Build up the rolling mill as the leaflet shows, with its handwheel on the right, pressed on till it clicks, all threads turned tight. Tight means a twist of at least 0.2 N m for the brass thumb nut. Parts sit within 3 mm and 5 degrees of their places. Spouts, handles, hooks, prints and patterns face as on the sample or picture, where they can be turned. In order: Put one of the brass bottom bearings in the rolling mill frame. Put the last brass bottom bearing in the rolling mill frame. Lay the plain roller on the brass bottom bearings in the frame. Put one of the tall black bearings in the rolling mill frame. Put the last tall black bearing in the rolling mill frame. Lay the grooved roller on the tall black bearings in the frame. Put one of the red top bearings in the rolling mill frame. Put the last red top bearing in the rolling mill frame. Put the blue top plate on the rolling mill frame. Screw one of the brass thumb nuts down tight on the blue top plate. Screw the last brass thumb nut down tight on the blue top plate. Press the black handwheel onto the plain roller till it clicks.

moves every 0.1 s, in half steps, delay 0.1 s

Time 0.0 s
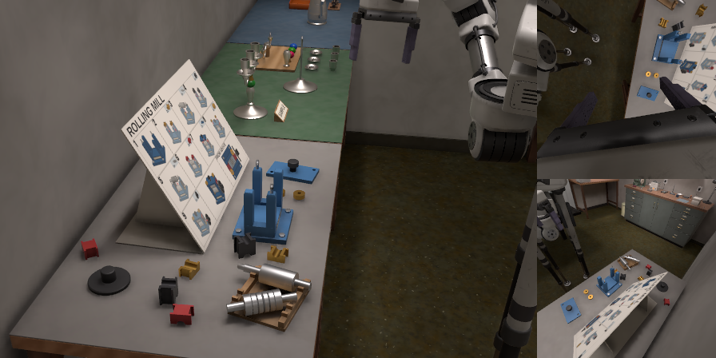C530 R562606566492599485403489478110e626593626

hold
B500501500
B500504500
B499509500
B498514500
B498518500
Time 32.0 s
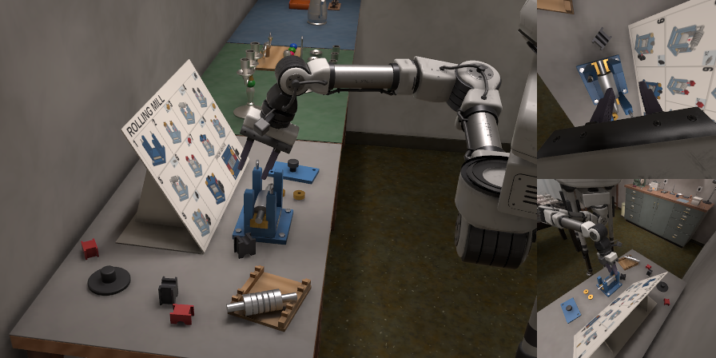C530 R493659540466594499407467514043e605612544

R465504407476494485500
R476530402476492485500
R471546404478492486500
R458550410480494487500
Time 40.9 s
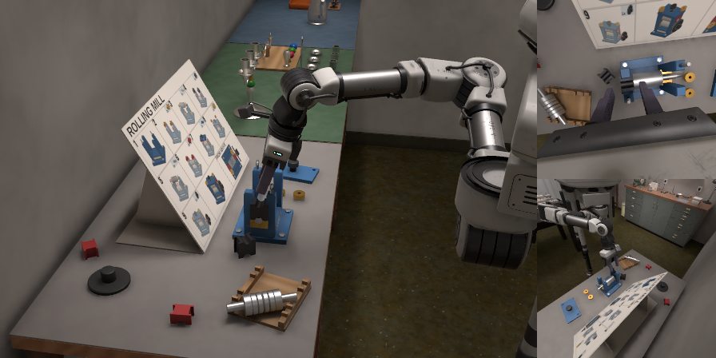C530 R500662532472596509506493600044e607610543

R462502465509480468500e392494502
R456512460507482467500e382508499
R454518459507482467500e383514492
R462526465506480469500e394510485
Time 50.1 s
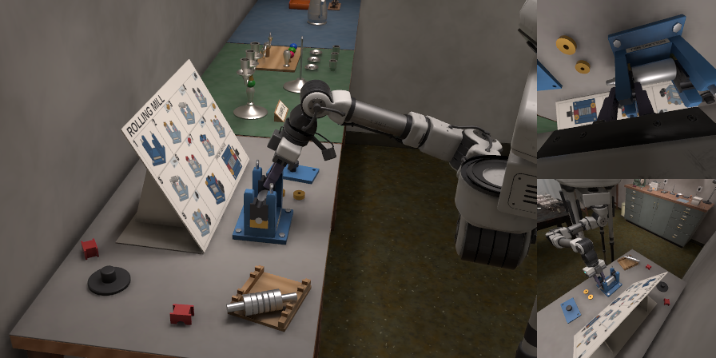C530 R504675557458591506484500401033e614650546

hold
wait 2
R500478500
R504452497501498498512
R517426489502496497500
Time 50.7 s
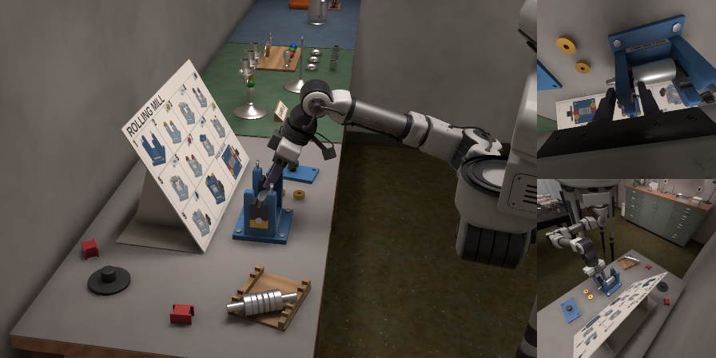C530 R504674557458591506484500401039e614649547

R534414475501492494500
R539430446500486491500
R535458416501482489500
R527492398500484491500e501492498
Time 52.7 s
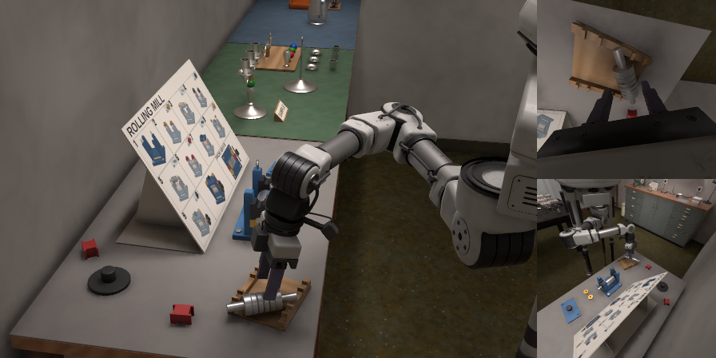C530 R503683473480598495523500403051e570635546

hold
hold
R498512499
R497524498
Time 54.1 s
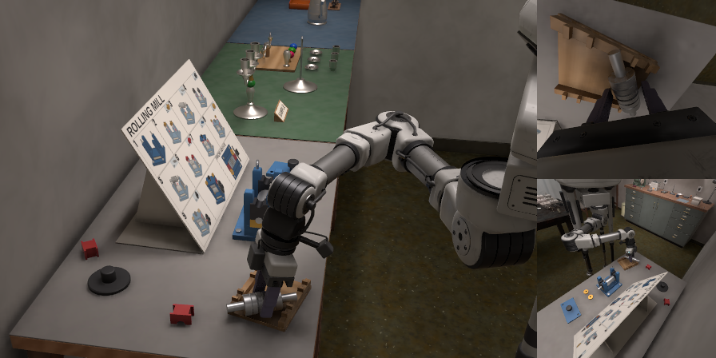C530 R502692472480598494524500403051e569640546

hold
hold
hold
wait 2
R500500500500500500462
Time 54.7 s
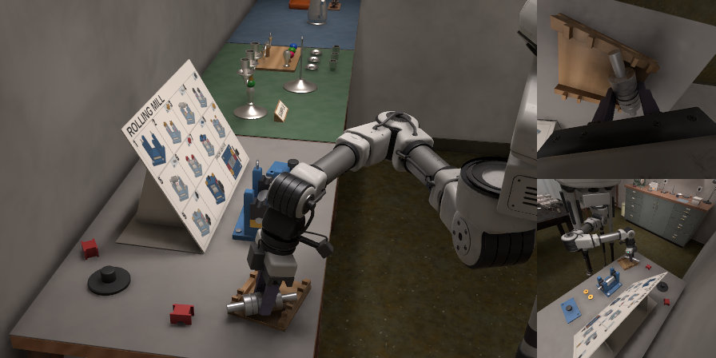C530 R502692472480598494524500403038e569640546

hold
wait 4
R500482500
R499460502500504500500
R495440509500514500500
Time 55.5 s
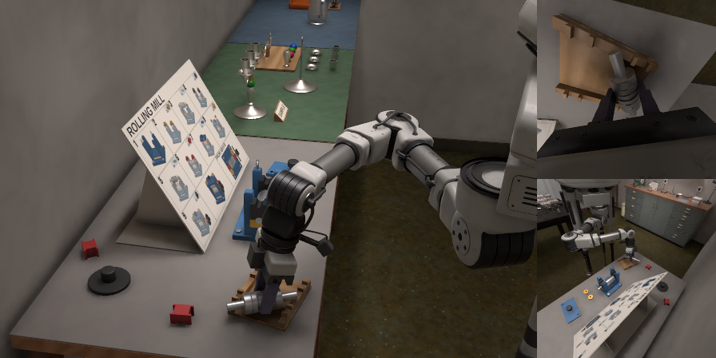C530 R501690472480598495524499403038e569639546

R492430514499526502500
R491434516499534502500
R491446516499536502500e502474501
R491456520498536503500
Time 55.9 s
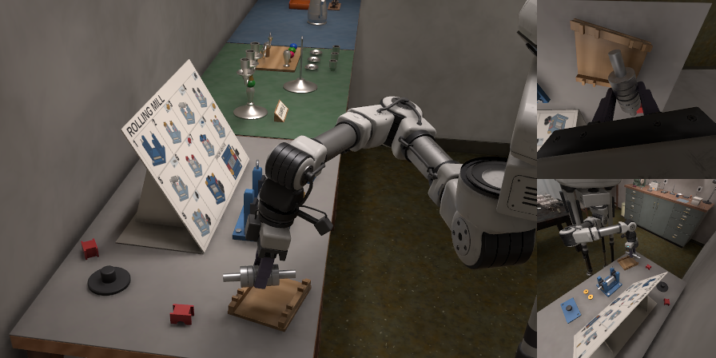C530 R500677475479598498504499400038e569631545

R494462524498536503500
R496464532498536503500
R496462541497536505500
R496462548497536505500
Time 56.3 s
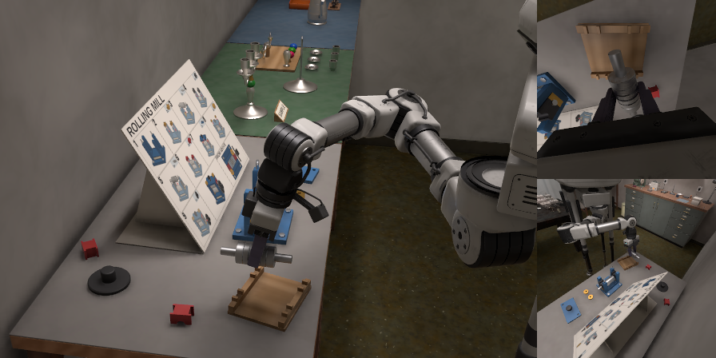C530 R498670481477597503478498403038e571627545

R497462555497538505500
R496460562497538505500
R495460571499536506500
R495460579499536506500
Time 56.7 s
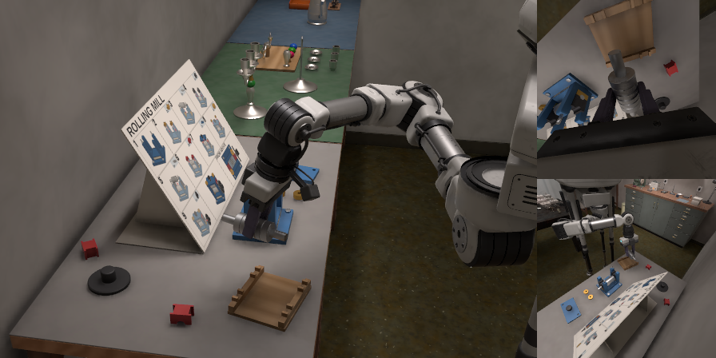C530 R497662493475597507452494413038e578624546

R497460583498536508500
R498462581496536507500
R499466580496536507500
R500472573498536508500
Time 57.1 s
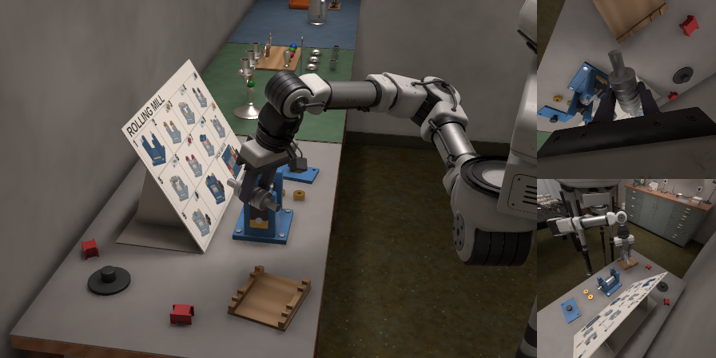C530 R496655511473596512431489429038e587621547

R502478567497536510500
R502484563497534510500
R504490559497534510500
R504496555497536510500
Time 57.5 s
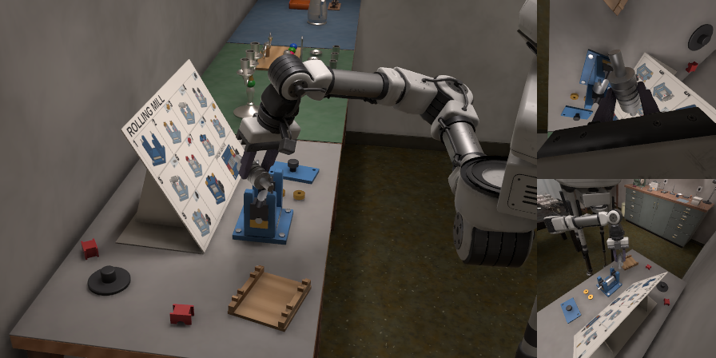C530 R496652525471594517416483449038e593621547

R507500550496536511500
R507506545496536511500
R509512542494534510500
R511518538494534510500
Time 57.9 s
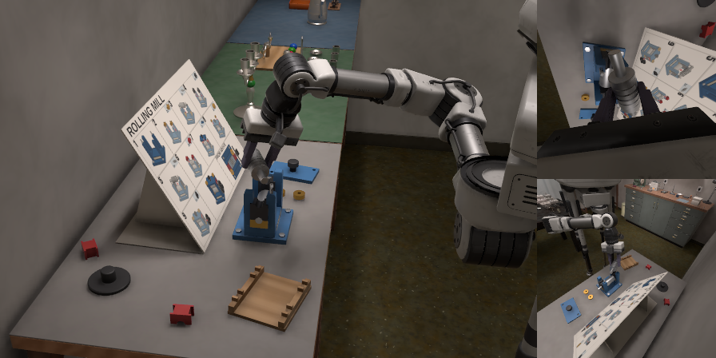C530 R497653536469592522407475474038e598622547

R511522534496534511500
R514528528495534513500
R513532526495534513500
R514532519496530511500
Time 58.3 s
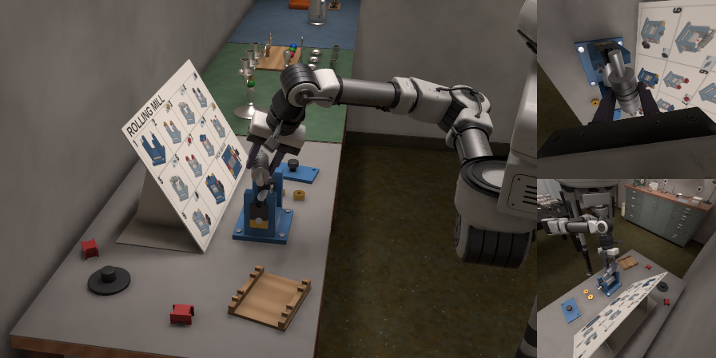C530 R499659543467591526406466500038e603626548

R511528513497524510500
R506514506499514506500
hold
R501494498500500500500
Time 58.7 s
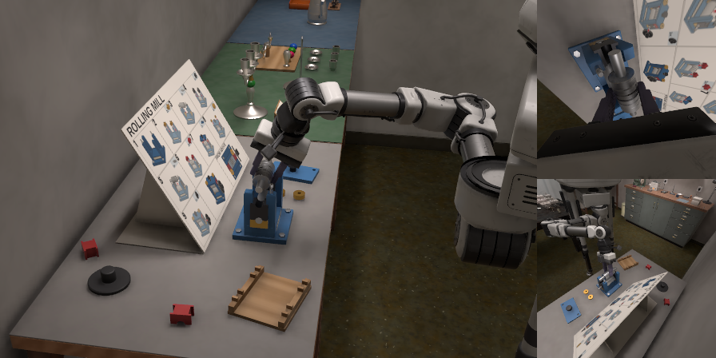C530 R501665546466590529409461514038e607630548

hold
R503496499
R503508499
R501522498502500501500e499520502
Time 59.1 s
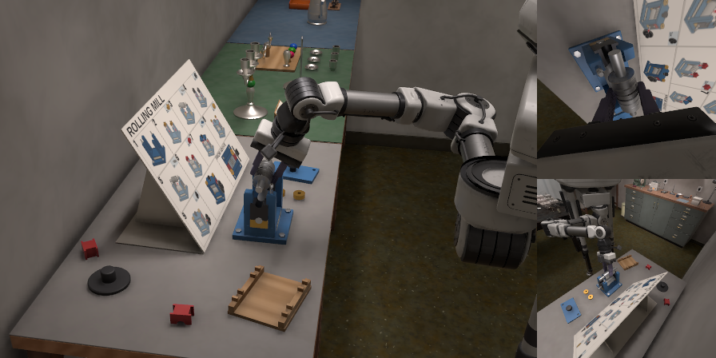C530 R501665545466590529409461514038e607630548

R500526500e499522502
R501524498
R503520499
R501518498
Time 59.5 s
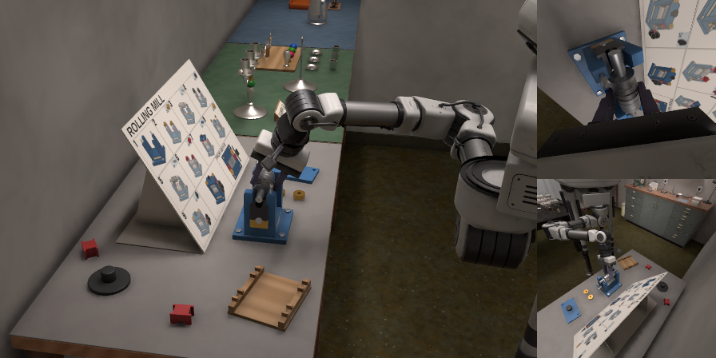C530 R501672545466589529409461514038e607634548

R501510498
hold
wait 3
R502494501
hold
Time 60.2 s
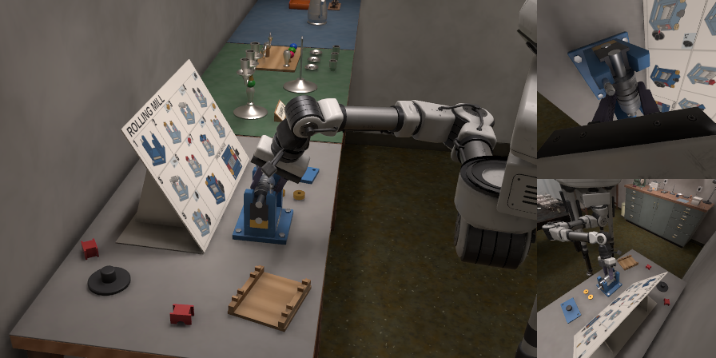C530 R501674545466589529409461514038e608636548

hold
hold
R500498500500500500510
R500498500500500500508
hold
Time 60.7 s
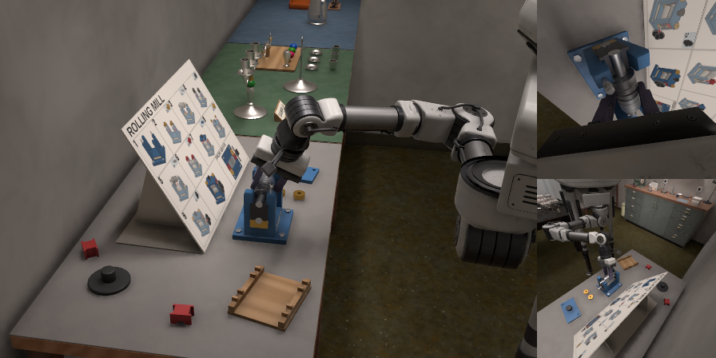C530 R501674546466590529409461514038e608636548

hold
hold
hold
hold
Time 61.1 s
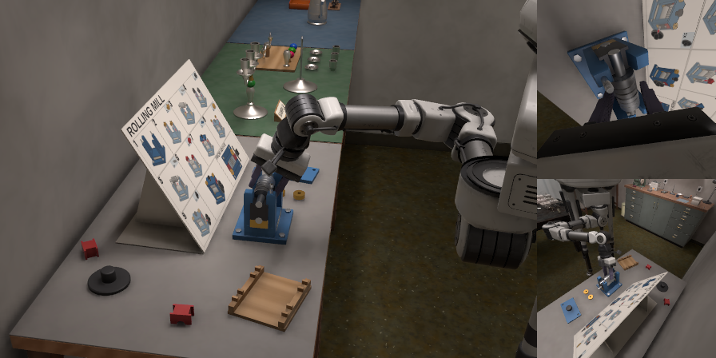C530 R501673546466589529409461514046e608636548

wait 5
R500502500
hold
hold
hold
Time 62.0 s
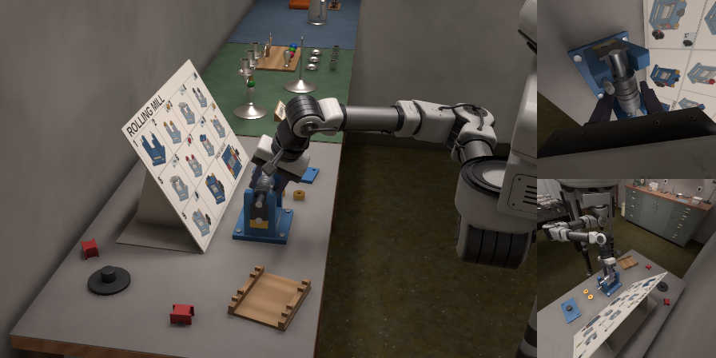C530 R501674546466589529409461514046e608636548

R500480500
R497458496500502500497
R486444481494510503500
R473436462489520508500
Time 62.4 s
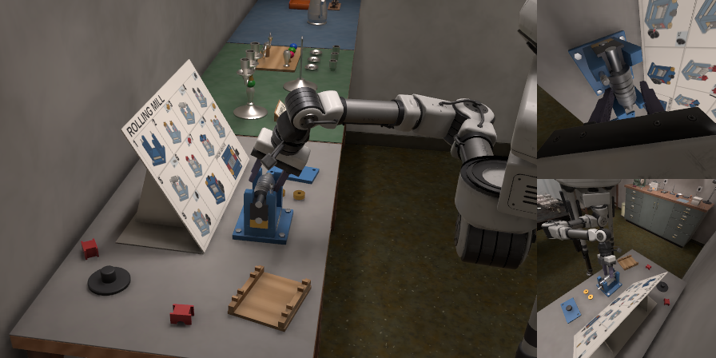C530 R501668545467590529409461515046e607633548

R464438450484526507500
R462442445483528509500
R460450444483530511500
R462458445481532510500
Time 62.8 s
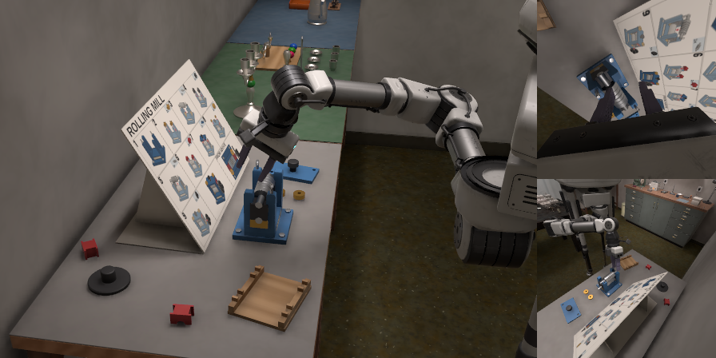C530 R493655534466591525417459537043e597626548

R466470442482530508500
R468482439482530508500
R471494433482530508500
R471506429480532507500
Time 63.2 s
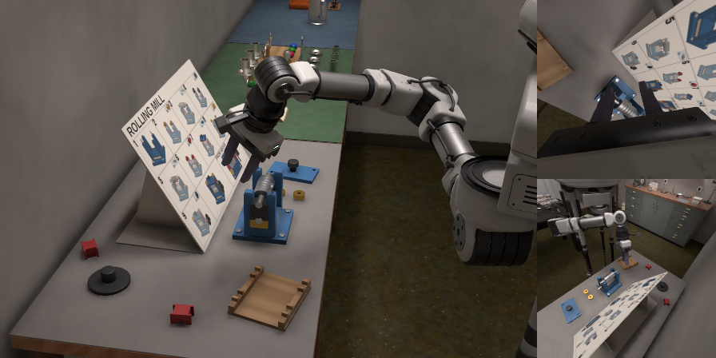C530 R486650522466592521431461560043e586622547

R473520425481532505500
R472530423483530506500
R475538425483530506500
R478542428481532505500
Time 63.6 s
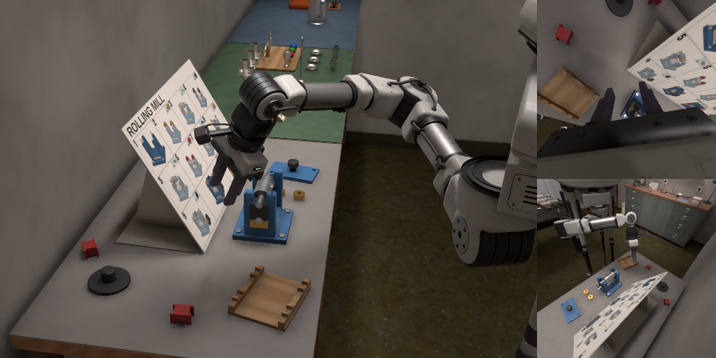C530 R480655505466593516448467579043e575621545

R480546429481532505500e452524492
R479550431481530505500e452532492
R480552434481530505500
R480556434482532504500
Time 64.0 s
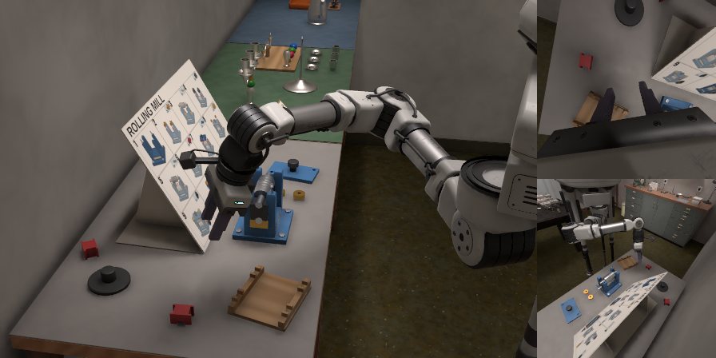C530 R476665491466593511469478593043e564625543

R479558436482532504500
R476562436480532503500
R478566437480532503500
R478564440483530502500
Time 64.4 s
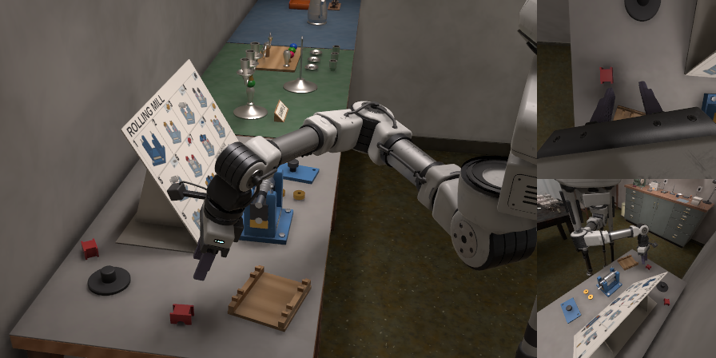C530 R472677477466594506493491599043e554632540

R482552454486524501500
R488538468490516501500
R495520484495508502500
R498506495
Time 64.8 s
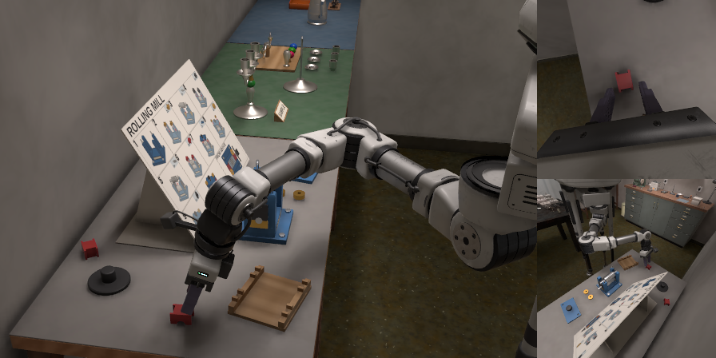C530 R468688468466594502508500600043e546639536

hold
hold
R497508501
R495514502500502500500
R493518501
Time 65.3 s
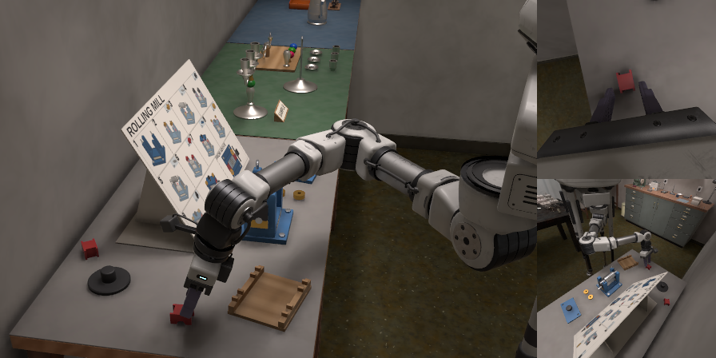C530 R468689468466594502509501600043e546640535

R493516501
R496512500
hold
hold
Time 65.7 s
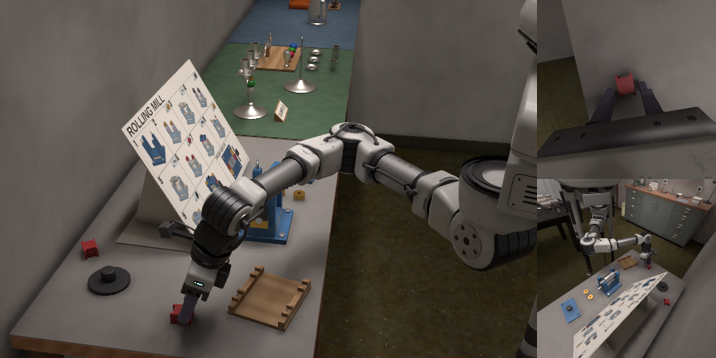C530 R467692468466594503510501600043e545641535

R500498500500500500460
R500498500500500500460
R500500500500500500460
hold
hold
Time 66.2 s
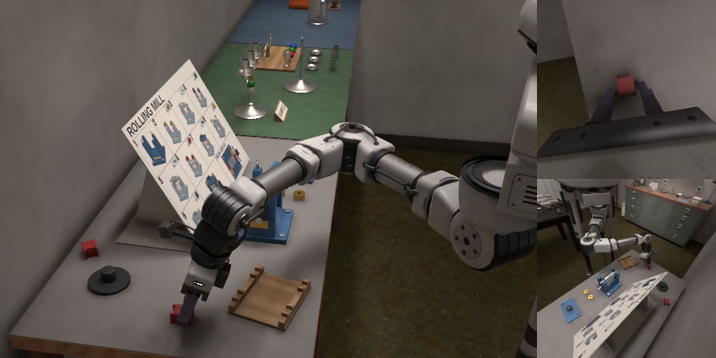C530 R467692468466594503510501600043e545641535

R500500500500500500472
hold
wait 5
R506484510
R514468524
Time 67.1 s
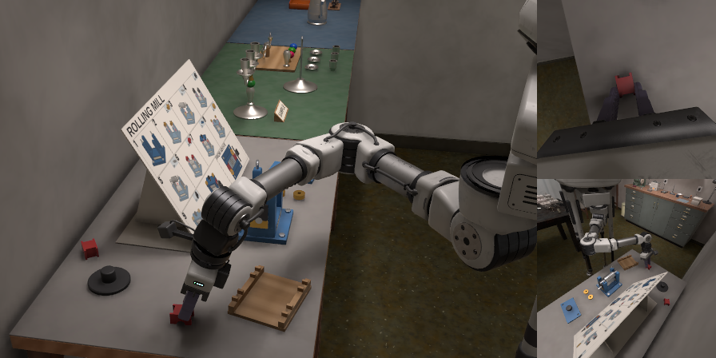C530 R467692468466594503510501600028e545641535

R526452549
R537442569500502500500
R543438579
R545438580500502500500
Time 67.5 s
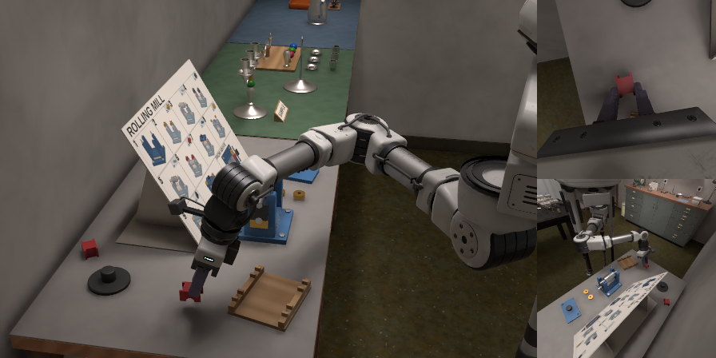C530 R472683477466594503510501599028e554637540

R543438579500502500500
R542438581e575488521
R544440582501502498500
R544440582
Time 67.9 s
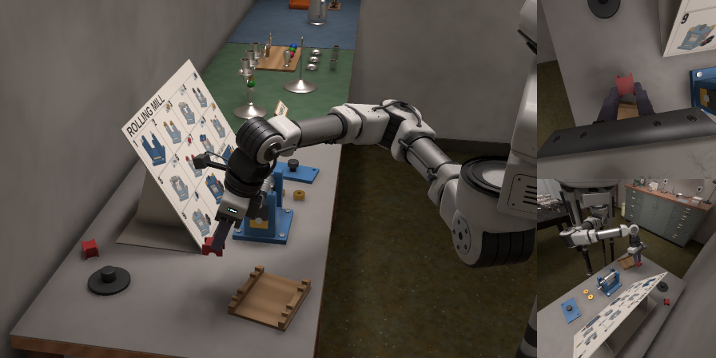C530 R481670494466594503511501599028e571633546

R544440582500504500500
R544442582
R545448584
R546460587500502500500
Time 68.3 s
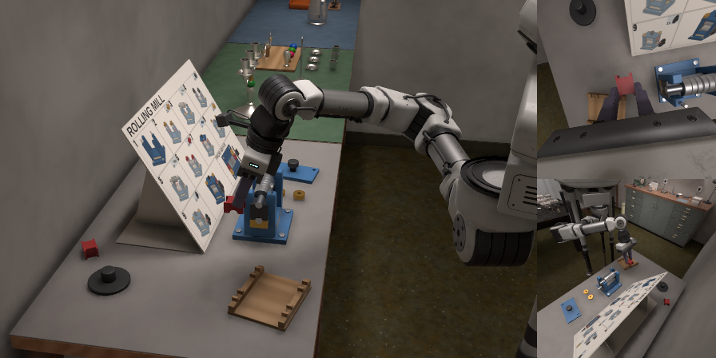C530 R490657512466594504513501599028e586630548

R546488585500504500500
R544516577e559532501
R528536552e537534500
R511542522501502498500e518530501
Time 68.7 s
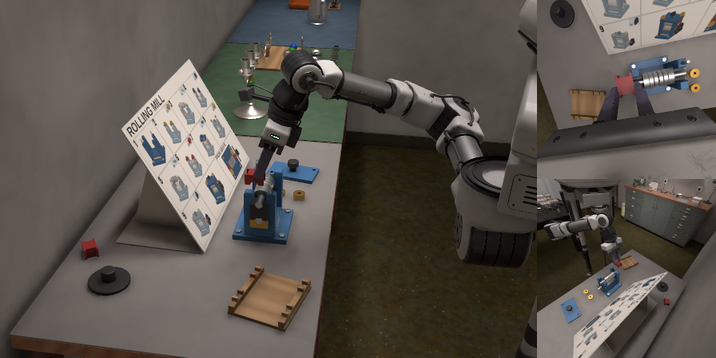C530 R500654529466594504515501599028e600633549

R503528504
R500510500
hold
hold
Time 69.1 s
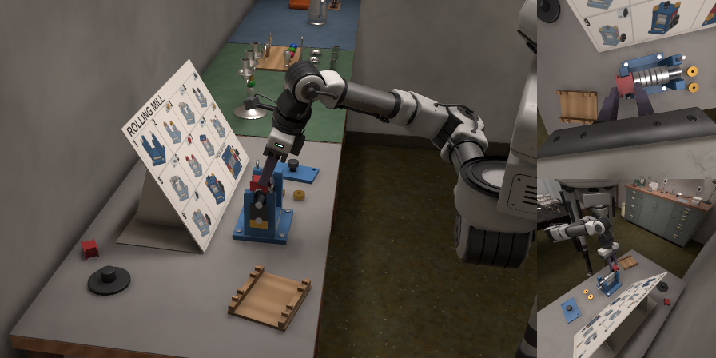C530 R501660532467594505516500599028e602637549

R501506498501500503500
R501514498
R500522500
R500526500
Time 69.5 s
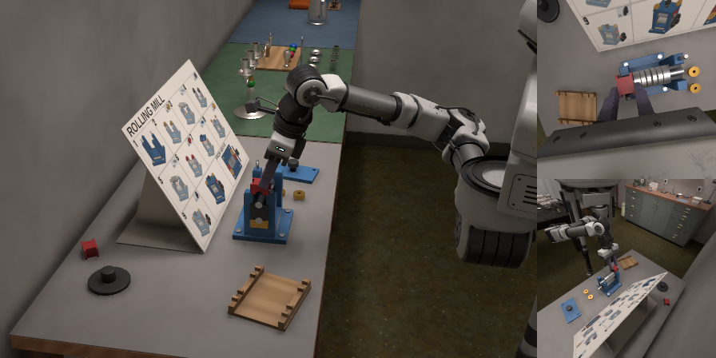C530 R501662532466594505516500599028e603639549

R500526500
R500524500
R500514500
hold
